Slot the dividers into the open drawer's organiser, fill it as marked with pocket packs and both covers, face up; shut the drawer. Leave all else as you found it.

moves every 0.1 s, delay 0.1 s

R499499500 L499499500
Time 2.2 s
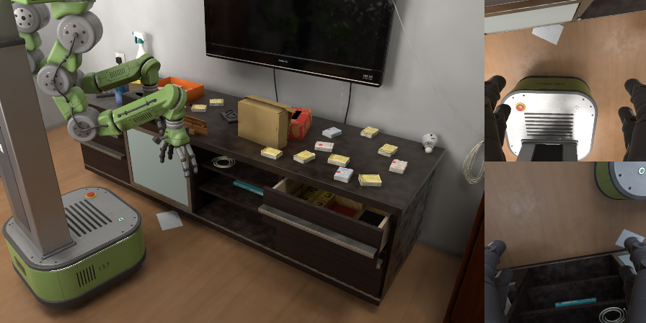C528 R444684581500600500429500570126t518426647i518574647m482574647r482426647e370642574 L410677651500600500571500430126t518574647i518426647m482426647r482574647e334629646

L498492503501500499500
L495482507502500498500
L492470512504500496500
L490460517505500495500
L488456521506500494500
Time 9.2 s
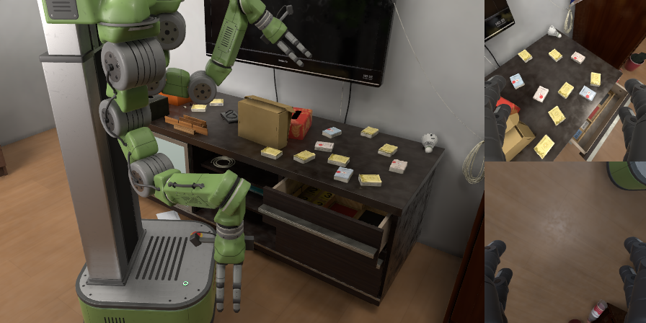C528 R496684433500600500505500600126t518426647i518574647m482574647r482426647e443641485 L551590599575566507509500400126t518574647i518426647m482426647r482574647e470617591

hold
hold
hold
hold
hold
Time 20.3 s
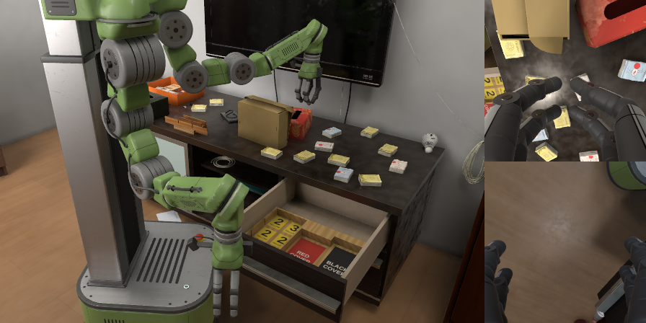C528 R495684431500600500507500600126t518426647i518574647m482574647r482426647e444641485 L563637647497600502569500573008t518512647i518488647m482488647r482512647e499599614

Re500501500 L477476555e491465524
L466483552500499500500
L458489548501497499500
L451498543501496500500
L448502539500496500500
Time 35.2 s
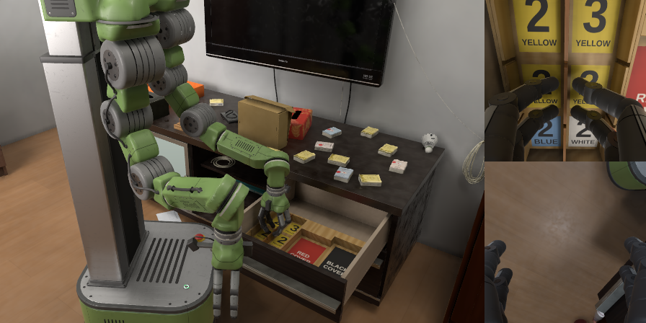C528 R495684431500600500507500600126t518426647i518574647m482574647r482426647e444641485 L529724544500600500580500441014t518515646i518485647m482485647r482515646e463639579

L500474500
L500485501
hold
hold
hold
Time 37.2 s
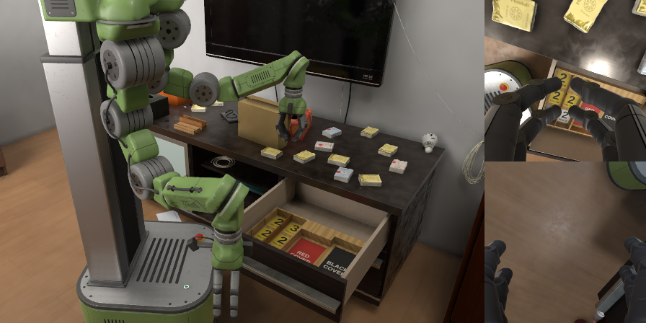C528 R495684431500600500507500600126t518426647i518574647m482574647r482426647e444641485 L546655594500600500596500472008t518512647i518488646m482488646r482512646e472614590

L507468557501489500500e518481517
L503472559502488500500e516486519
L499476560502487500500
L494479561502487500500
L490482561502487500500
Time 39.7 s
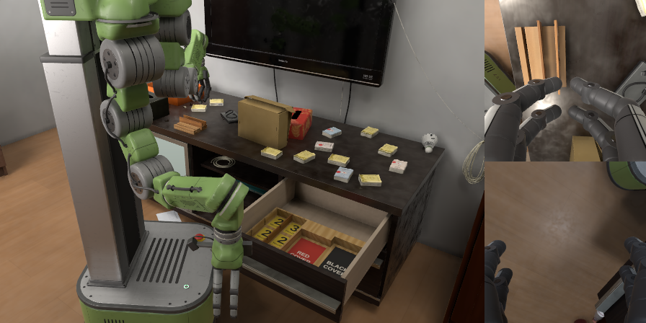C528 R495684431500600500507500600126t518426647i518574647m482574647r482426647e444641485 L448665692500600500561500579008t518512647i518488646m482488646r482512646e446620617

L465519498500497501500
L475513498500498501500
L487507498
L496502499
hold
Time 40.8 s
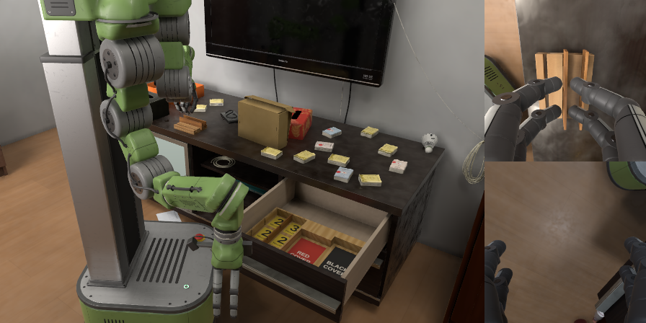C528 R495684431500600500507500600126t518426647i518574647m482574647r482426647e444641485 L440676689499600500558500581008t518512647i518488646m482488646r482512646e444626613

L507516495
L504514496
L502513498
L501512499
L500507500
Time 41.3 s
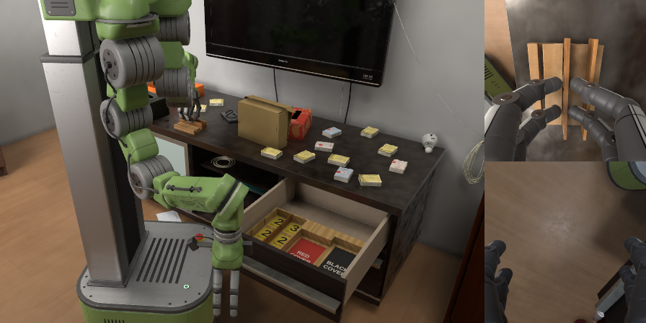C528 R495684431500600500507500600126t518426647i518574647m482574647r482426647e444641485 L442684687500600500558500582008t518512647i518488646m482488646r482512646e445629611

hold
hold
Lt500497500i500502500m500502500r500498500
Lt500495500i500504500m500504500r500495500
Lt500495500i500504500m500504500
Lt500495500i500505500m500504500r500495500
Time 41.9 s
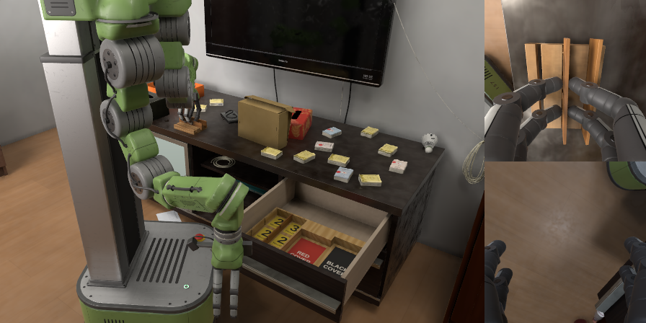C528 R495684431500600500507500600126t518426647i518574647m482574647r482426647e444641485 L442685687500600500558500582003t518509647i518490647m482490646r482509647e445629611

Lt500496498i500506498m500505498r500494498
Lt500487493i500519490m500519490r500482490
Lt500479487i500530481m500530481r500471481
Lt500477486i500533478m500533479r500468479
hold
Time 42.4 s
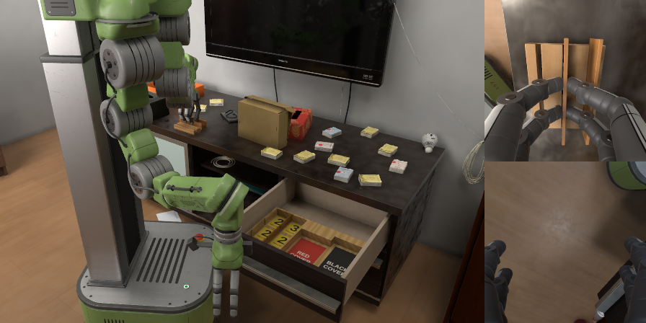C528 R495684431500600500507500600126t518426647i518574647m482574647r482426647e444641485 L442685687500600500558500582000t518506646i518492646m482492646r482506646e445629611

hold
L501486500
L505471502
L520462508500501500500
L536460514499502500500
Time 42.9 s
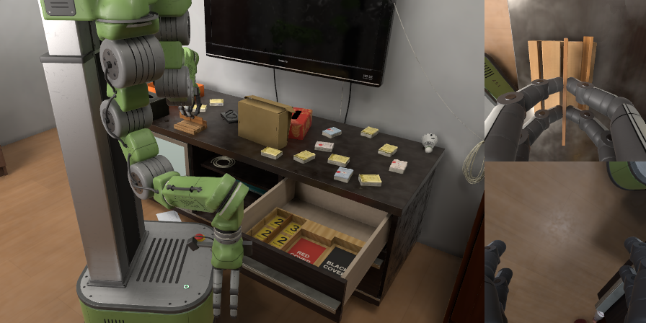C528 R495684431500600500507500600126t518426647i518574647m482574647r482426647e444641485 L448673689499600500559500581000t518506646i518493646m482493646r482506646e446625613

L551462520499502499500
L561467524500502499500
L565470525500503500500
L565471525500503499500
L565471523500503499500
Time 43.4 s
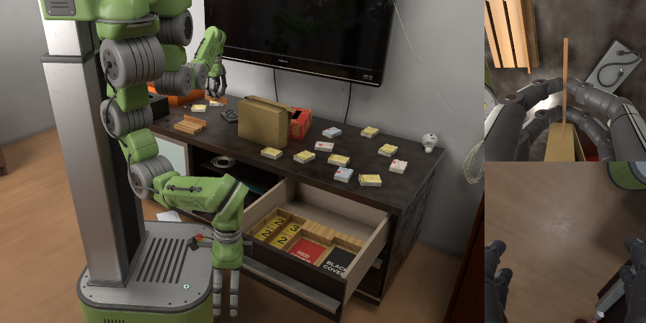C528 R495684431500600500507500600126t518426647i518574647m482574647r482426647e444641485 L481656702499600499562501578000t518506646i518493646m482493646r482506646e458614630

L566471520500502499500
L569473511501502499500
L570476499501502499500
L569482484500501498500
L567487471
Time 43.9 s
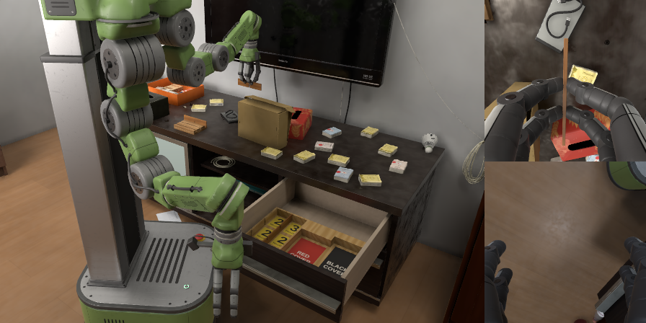C528 R495684431500600500507500600126t518426647i518574647m482574647r482426647e444641485 L515644703500600498565501576000t518506646i518493646m482493646r482506646e477601640

L563492460500499498500
L558495454
L556497450500499499500
L556498450500499499500
L554499448499499499500
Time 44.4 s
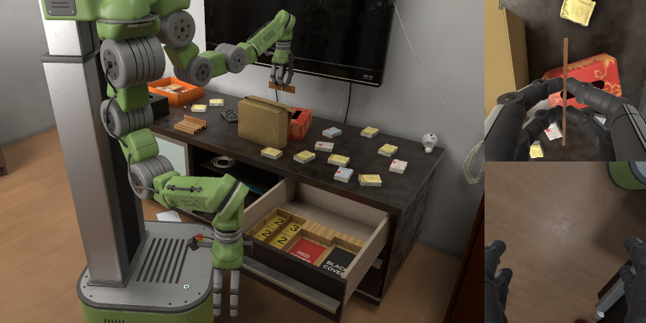C528 R495684431500600500507500600126t518426647i518574647m482574647r482426647e444641485 L548642678501600499564500577000t518506646i518493646m482493646r482506646e492602630

L551500446499499499500
L545503441499498498500
L539506436
L530510433
L522513430500500500500
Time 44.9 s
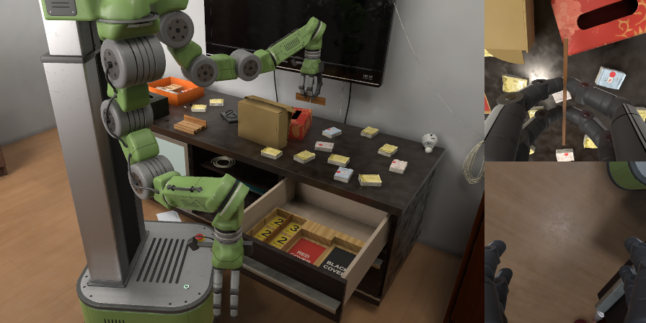C528 R495684431500600500507500600126t518426647i518574647m482574647r482426647e444641485 L571645645502600498562500579000t518506646i518493646m482493646r482506646e503605615

L515516428
L510517427
L506519427
L502521428500499500500
L496524430e491518468
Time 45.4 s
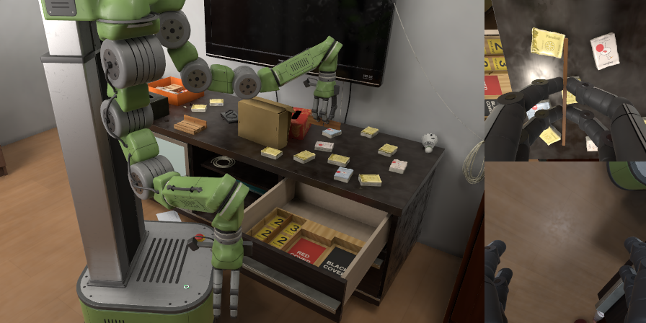C528 R495684431500600500507500600126t518426647i518574647m482574647r482426647e444641485 L577655606502600499561500579000t518506646i518493646m482493646r482506646e503616596

L489529433
L479533438499500500500
L470538443499499501500
L462541450
L458542456
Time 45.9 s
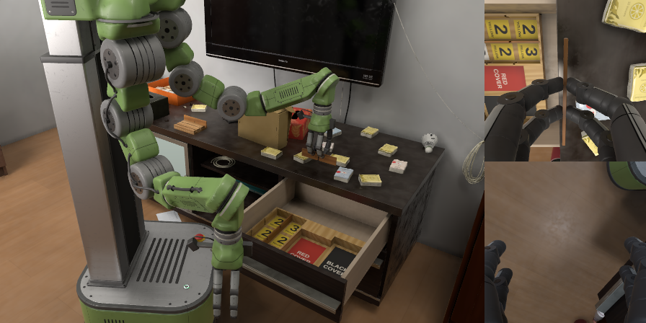C528 R495684431500600500507500600126t518426647i518574647m482574647r482426647e444641485 L564674573501600499560500580000t518506646i518493646m482493646r482506646e489630583

L455543458500499500500
L454544458
L454544459
L455543460499499501500
L457541461
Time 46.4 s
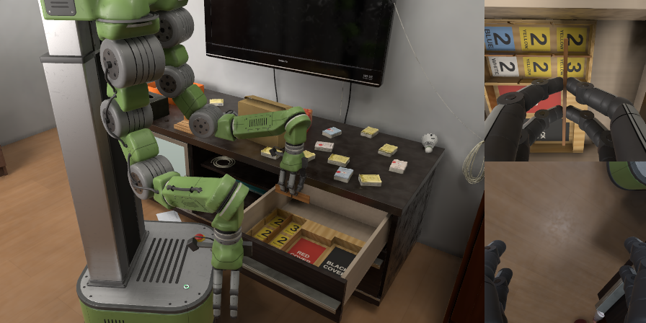C528 R495684431500600500507500600126t518426647i518574647m482574647r482426647e444641485 L539698550501600500559500581000t518506646i518493646m482493646r482506646e468643579

L460538464
L468531472
L478524480500499501500
L487519488
L493515494499500500500
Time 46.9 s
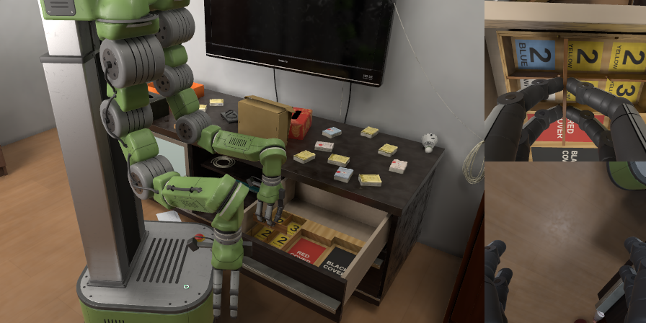C528 R495684431500600500507500600126t518426647i518574647m482574647r482426647e444641485 L524714536499600501558500581000t518506646i518493646m482493646r482506646e460646578

L497512498
L499510500
L500508500
L499506500t500479488i500533478r500470481
hold
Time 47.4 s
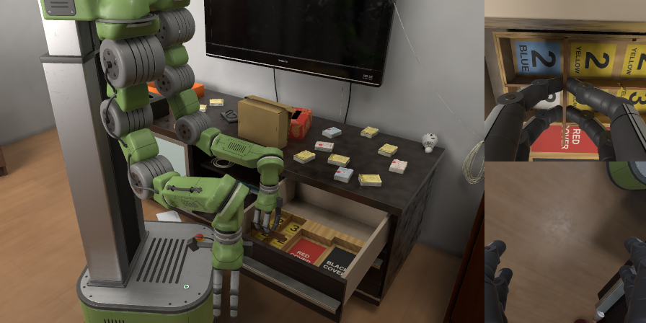C528 R495684431500600500507500600126t518426647i518574647m482574647r482426647e444641485 L523720536499600500558500581000t518506646i518493646m482493646r482506646e460647578

L500500500
hold
hold
L499500501
L499501501500501500500
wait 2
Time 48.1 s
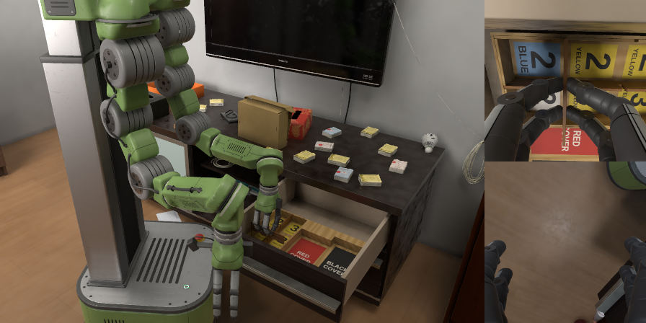C528 R495684431500600500507500600126t518426647i518574647m482574647r482426647e444641485 L523721536499600500559500581000t518506646i518493646m482493645r482506646e460647578

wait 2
L499500499
L500502499
L500502500
L499502501
L498502501
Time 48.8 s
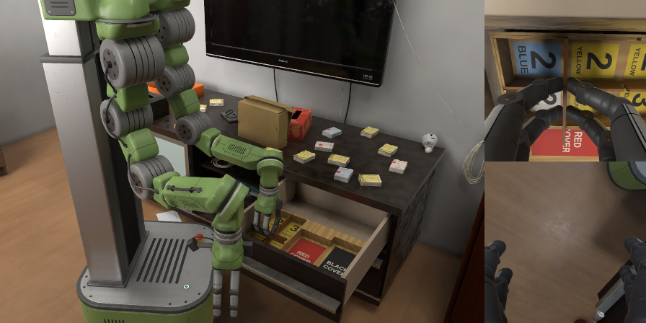C528 R495684431500600500507500600126t518426647i518574647m482574647r482426647e444641485 L523721535499600500559500581000t518506646i518493646m482493645r482506646e460647578

L499502501
L500502500
L500502500
L500502500
hold
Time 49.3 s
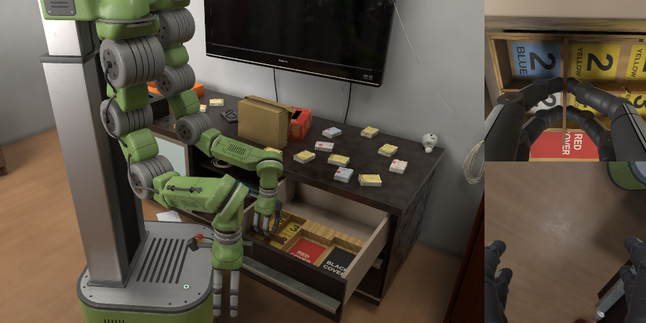C528 R495684431500600500507500600126t518426647i518574647m482574647r482426647e444641485 L523723535500600500559500581000t519506646i518493646m482493645r482506646e460647578

hold
hold
L499503501
L499506501
L500507500
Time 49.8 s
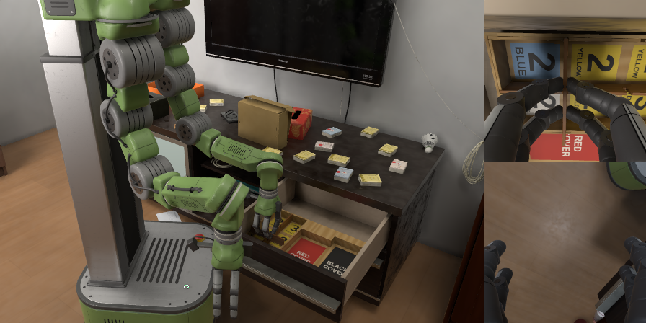C528 R495684431500600500507500600126t518426647i518574647m482574647r482426647e444641485 L523725536499600500559500581000t519506646i518493646m482493645r482506646e460647578

L500506500
L499506501
L499506501
L500507500
L500506500
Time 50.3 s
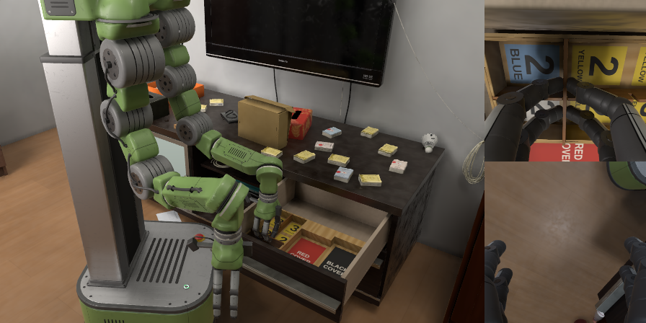C528 R495684431500600500507500600126t518426647i518574647m482574647r482426647e444641485 L523728536499600500559500581000t519506646i518493646m482493645r482506646e461647578

L500503501
hold
hold
L499500500t500484491i500526484m500525486r500476487
Lt500494497i500510495m500509496r500491496
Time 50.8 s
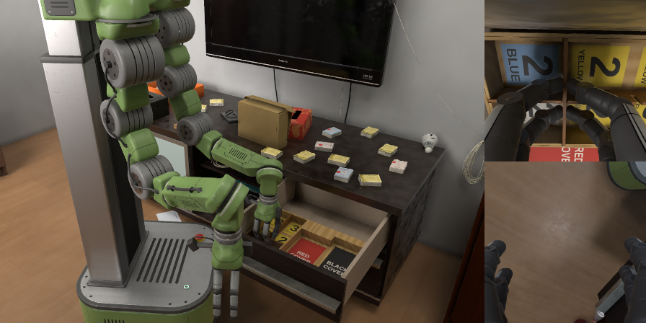C528 R495684431500600500507500600126t518426647i518574647m482574647r482426647e444641485 L523729536499600500559500581000t519506646i518493646m482493646r482506646e461647578

Lt500501500i500499500m500499500r500501500
Lt500501500i500499500m500499500
Lt500501500i500499500m500499500r500501500
Lt500502500i500498500m500498500r500502500
Lt500505500i500495500m500495500r500505500
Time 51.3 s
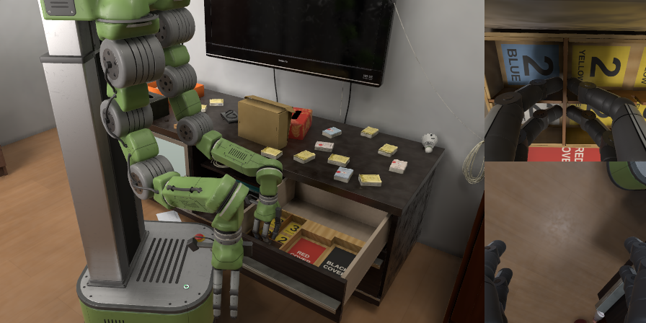C528 R495684431500600500507500600126t518426647i518574647m482574647r482426647e444641485 L523729536499600500559500581003t519509646i518490646m482490646r482509646e461647578

Lt500506500i500495500m500495500r500506500
hold
hold
L500497501
L500486501
